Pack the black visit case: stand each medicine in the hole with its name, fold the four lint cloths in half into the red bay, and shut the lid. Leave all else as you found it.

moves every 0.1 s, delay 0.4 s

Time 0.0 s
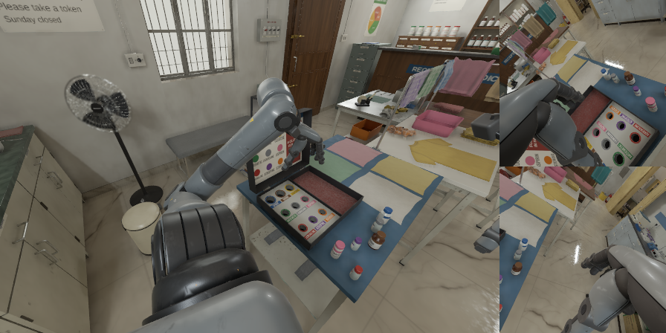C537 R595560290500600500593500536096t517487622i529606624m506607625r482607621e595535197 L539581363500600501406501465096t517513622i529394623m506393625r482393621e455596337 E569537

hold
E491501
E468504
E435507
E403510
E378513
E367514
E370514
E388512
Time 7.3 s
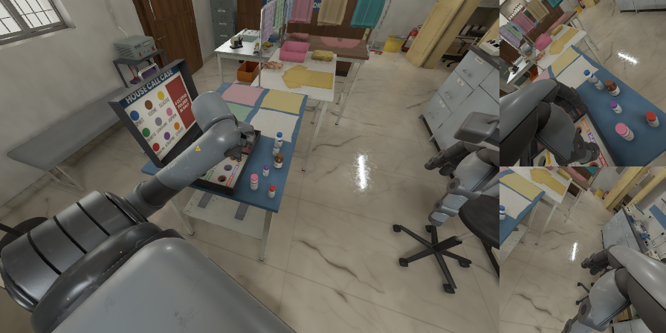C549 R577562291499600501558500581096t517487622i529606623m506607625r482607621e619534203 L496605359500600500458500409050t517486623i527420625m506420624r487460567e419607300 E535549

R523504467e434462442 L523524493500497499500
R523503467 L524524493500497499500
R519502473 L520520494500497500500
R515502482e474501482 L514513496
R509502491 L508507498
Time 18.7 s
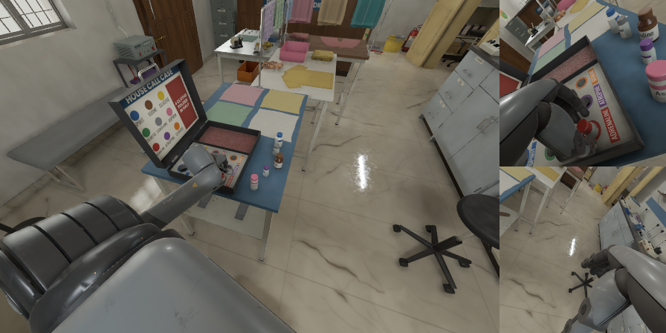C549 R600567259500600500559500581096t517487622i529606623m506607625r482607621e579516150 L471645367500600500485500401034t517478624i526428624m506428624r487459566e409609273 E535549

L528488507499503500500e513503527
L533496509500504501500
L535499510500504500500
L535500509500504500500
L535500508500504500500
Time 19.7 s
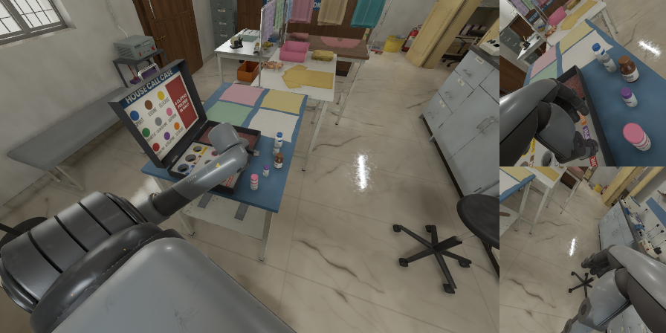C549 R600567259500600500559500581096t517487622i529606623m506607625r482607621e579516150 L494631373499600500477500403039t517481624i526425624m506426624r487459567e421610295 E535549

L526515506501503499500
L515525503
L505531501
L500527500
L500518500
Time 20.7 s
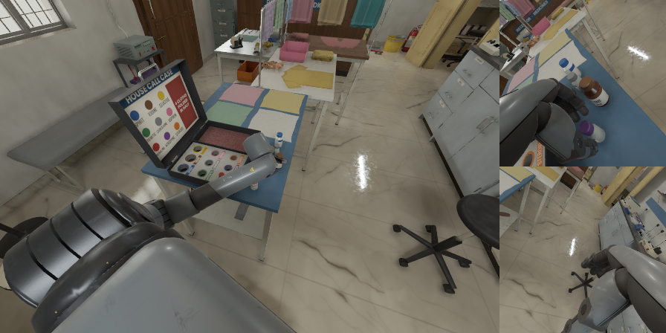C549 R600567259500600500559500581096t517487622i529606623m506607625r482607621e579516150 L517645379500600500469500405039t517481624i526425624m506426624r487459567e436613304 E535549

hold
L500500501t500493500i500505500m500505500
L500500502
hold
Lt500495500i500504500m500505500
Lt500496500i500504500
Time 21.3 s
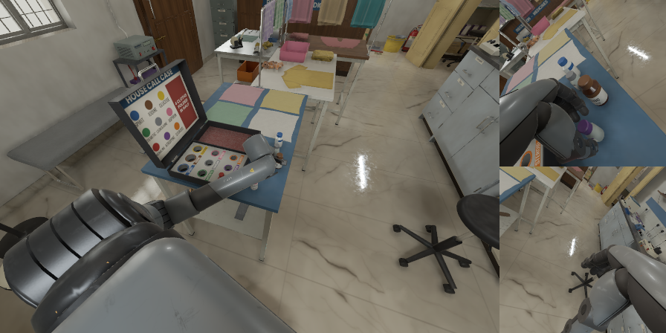C549 R600567259500600500559500581096t517487622i529606623m506607625r482607621e579516150 L517646378500600500469500405039t517481624i526425624m506426624r487459567e436614303 E535549

Lt500496500i500504500m500505500
Lt500495500i500504500m500505500
Lt500495500i500504500m500505500
Lt500495500i500505500m500505500
Lt500500499i500502500m500501500
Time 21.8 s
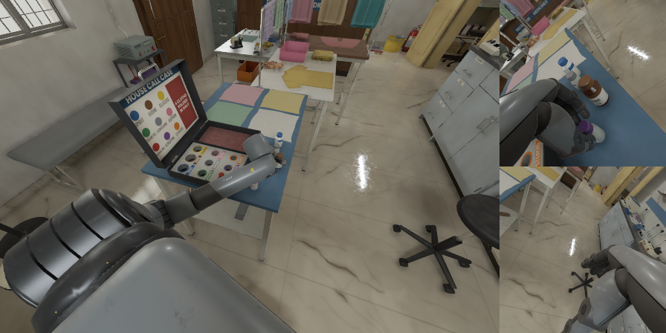C549 R600567259500600500559500581096t517487622i529606623m506607625r482607621e579516150 L517646379500600500469500405023t517472624i525432625m506433624r487459567e436613304 E535549

Lt500495498m500501499r500500499
Lt501489497i500503499m500503498r500500497
Lt501486496i500505498m500505498
Lt501488497r500500497
Li500506498m500506498r500500497
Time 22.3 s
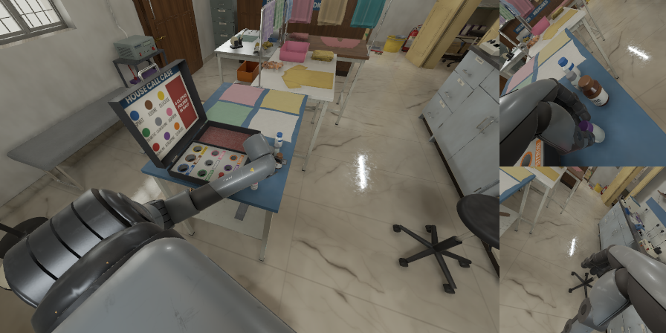C549 R600567259500600500559500581096t517487622i529606623m506607625r482607621e579516150 L517646379500600500469500405016t517469624i525437625m506438625r487459567e436613304 E535549

Lr500500497
L500498500r500500497
L500489500
L500478500r500499497e498495508
L499467500
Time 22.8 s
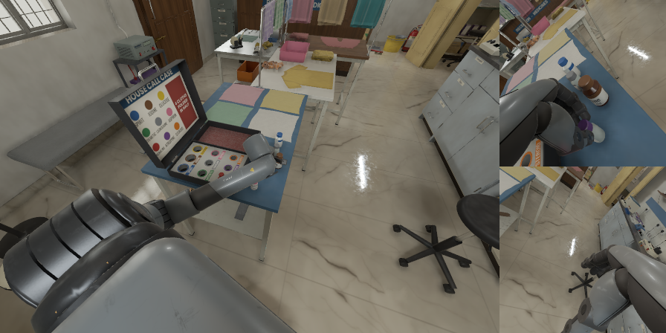C549 R600567259500600500559500581096t517487622i529606623m506607625r482607621e579516150 L517646379500600500469500405013t517467623i525436624m506438624r487459563e436613304 E535549

L497462500
L487467501500497500500r500499498
L475477502500493500500
L465488502499490500500
L459496502499489500500
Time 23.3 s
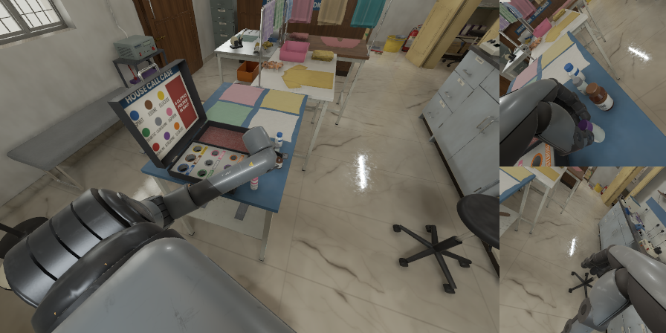C549 R600567259500600500559500581096t517487622i529606623m506607625r482607621e579516150 L517637379500600500469500405013t517467623i525437624m506438624r487459558e436612306 E535549

L458500503500489501500
L458501503500489501500
L459500503500489500500
L460501502500489500500
L464508502500489501500e486498486
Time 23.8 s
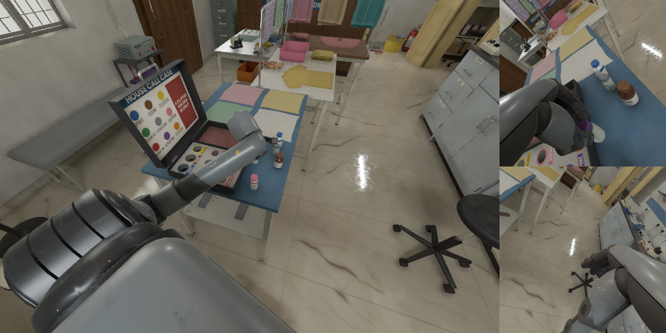C549 R600567259500600500559500581096t517487622i529606623m506607625r482607621e579516150 L502626380501600500482500402013t517467623i525437624m506438624r486458556e430610304 E535549

L471515502500489501500
L484517501500492500500
L495516500500495500500
L501510500
hold
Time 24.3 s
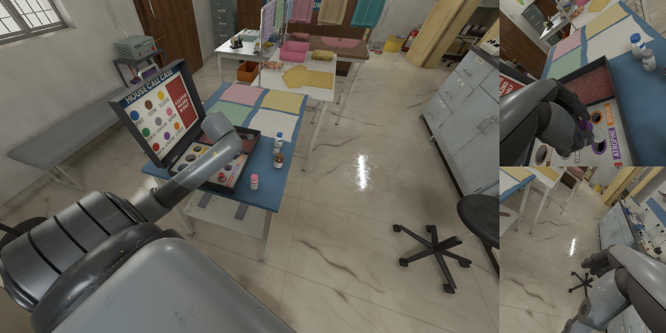C549 R600567259500600500559500581096t517487622i529606623m506607625r482607621e579516151 L480628381500600500503500400013t517467623i525437624m506438624r486458556e421610296 E535549

hold
hold
L500502500
L500505500
L500507500
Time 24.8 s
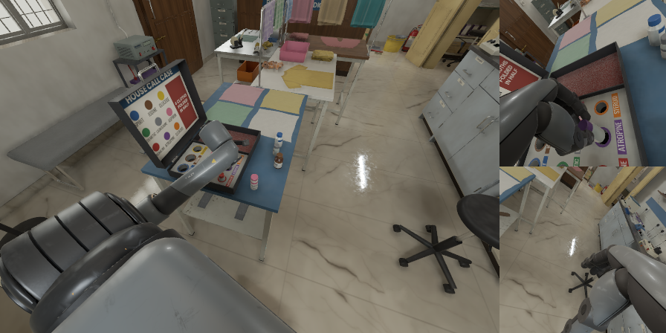C549 R600567259500600500559500581096t517487622i529606623m506607625r482607621e579516150 L476634382500600500512500401013t517467623i525437624m506438624r486458556e420611292 E535549

L500508500
L500509500
L500510500
L500510500
L500509500
L500509500
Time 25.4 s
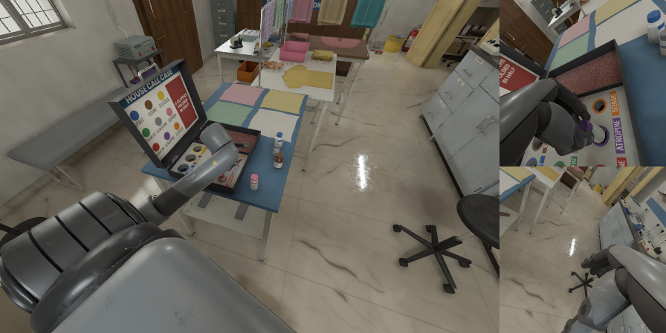C549 R600567259500600500559500581096t517487622i529606623m506607625r482607621e579516150 L476637382500600500512500401013t517467623i525437624m506438624r486458556e420612291 E535549

L500509500
L500505500
hold
hold
Lt501495499i500503499m500503499
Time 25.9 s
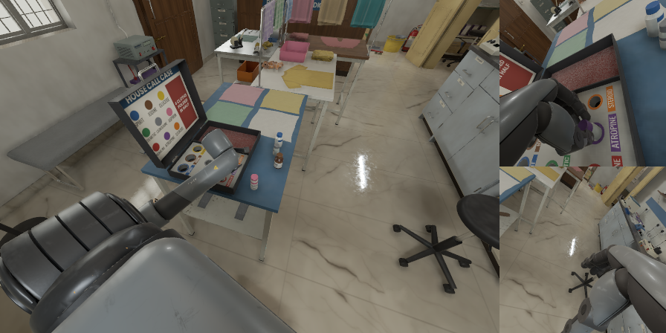C549 R600567259500600500559500581096t517487622i529606623m506607625r482607621e579516150 L476642382500600500512500401013t517467623i525437624m506438624r486458556e420613290 E535549

Lt500499500i500501500m500501500
Lt500501500i500499500m500499500
Lt500501500i500498500m500498500
Lt500502500i500497500m500497500
Lt500502500i500497500m500497500
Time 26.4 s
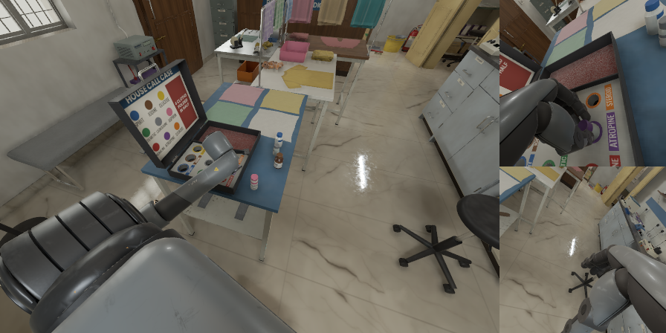C549 R600567259500600500559500581096t517487622i529606623m506607625r482607621e579516150 L476644382500600500512500401014t517468624i525437624m506438624r486458556e420613289 E535549

Lt500508500i501493500m500492500r500501504
Lt500508500i500495500r500502506
Lr500502507
Lr500501506
Lr500500504
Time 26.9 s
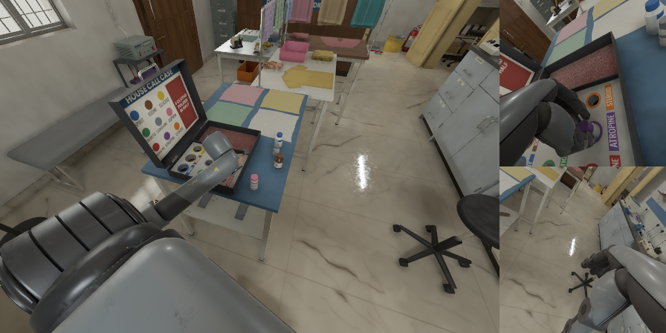C549 R600567259500600500559500581096t517487622i529606623m506607625r482607621e579516150 L476644382500600500512500401021t517471624i525433625m506434625r486458556e420613289 E535549

hold
Lr500500501
Lr500500501
hold
hold
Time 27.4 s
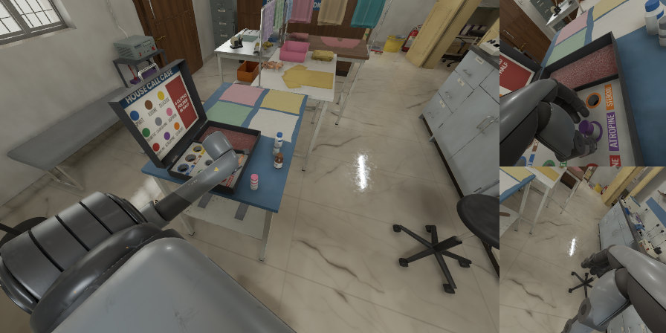C549 R600567259500600500559500581096t517487622i529606623m506607625r482607621e579516150 L476644382500600500512500401034t517478624i526429625m506428625r487460566e420613289 E535549

L500490500t500505500i500495500m500495500
L500478500t500507500i501493500m500493500
L503469501e500495513
L508465501500501500500
L520474503500504501500
L532488505500508501500
L538496507500509500500
L540499507500509499500
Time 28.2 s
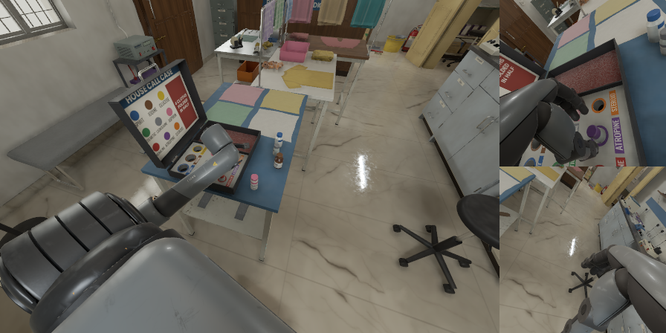C549 R600567259500600500559500581096t517487622i529606623m506607625r482607621e579516150 L476635382500600500512500401045t516484624i526422625m506422625r487460567e420612292 E535549

L540500506500509500500
L540500506500509500500
L540500507500509499500
L540500507500510499500
L540500507500510500500
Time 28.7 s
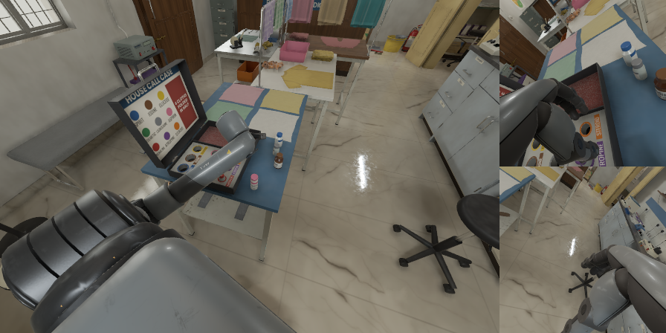C549 R600567259500600500559500581096t517487622i529606623m506607625r482607621e579516150 L493628385500600500498500400047t516485624i526422625m506421625r487460567e429611303 E535549

L540500507500509500500
L538501506501509499500
L535506505501509499500e518494511
L524519504500506499500
L513530502
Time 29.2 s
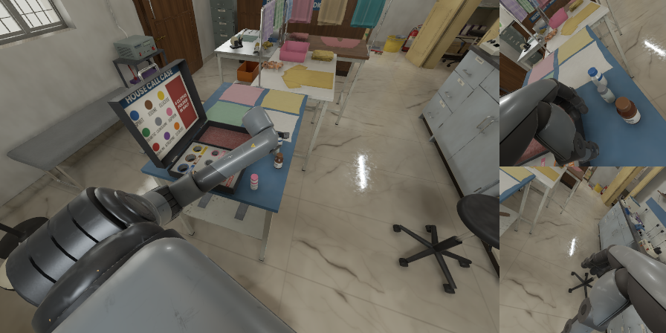C549 R600567259500600500559500581096t517487622i529606623m506607625r482607621e579516150 L515628388499600500480500402047t516485624i526422625m506421625r487460567e442609313 E535549

L505529500
L500520500
L499510500
hold
hold
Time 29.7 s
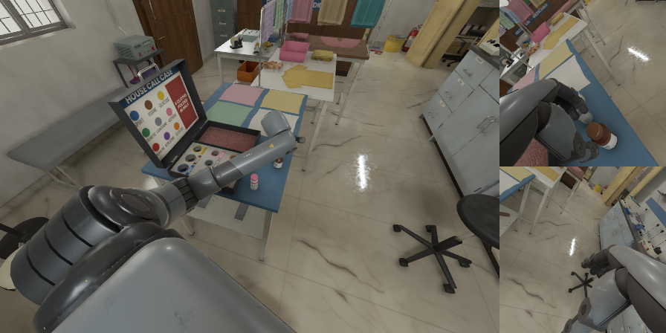C549 R600567259500600500559500581096t517487622i529606623m506607625r482607621e579516150 L531636391500600500468500405047t516485624i526422625m506421625r487460567e451608317 E535549

hold
Lt500493500i500505500m500505500
hold
Lt500493500i500505500m500505500
Lt500495500i500505500m500505500
Lt500495500i500505500m500505500
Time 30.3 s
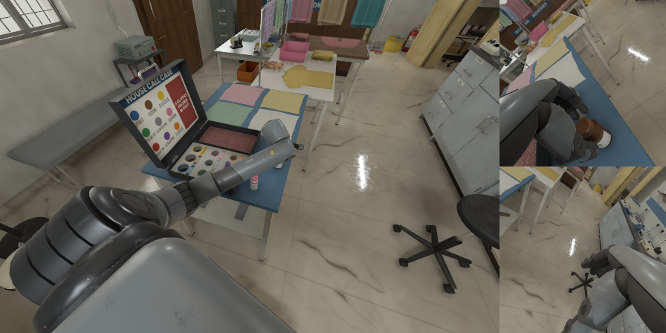C549 R600567259500600500559500581096t517487622i529606623m506607625r482607621e579516150 L532641391500600500468500405047t516485624i526422625m506421625r487460567e451609315 E535549

Lt500496500i500505500m500505500
Lt500495500i500505500m500505500
Lt500495500i500505500m500505500
Lt500495500i500505500m500505500
Lt500500499i500500499m500503500
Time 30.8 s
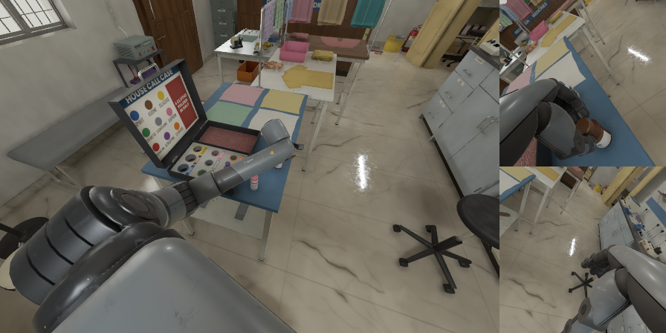C549 R600567259500600500559500581096t517487622i529606623m506607625r482607621e579516150 L532641391500600500468500405029t517475624i526430625m506430625r487460567e451609315 E535549

Lt501493498i500503499m500503499r500500499
Lt502486496i500506498m500505497r500500497
Lt502484496i499507499
Lt501488497i500506499r500500497
Lr500500497
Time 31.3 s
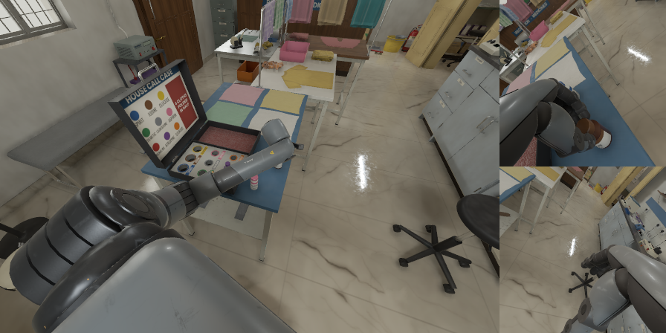C549 R600567259500600500559500581096t517487622i529606623m506607625r482607621e579516150 L532641391500600500468500405022t516473624i525434625m506435625r487460567e451609315 E535549

Lr500500497
Lr500500497
hold
Lt501488497r500499497
L500494500i499507498m500506498
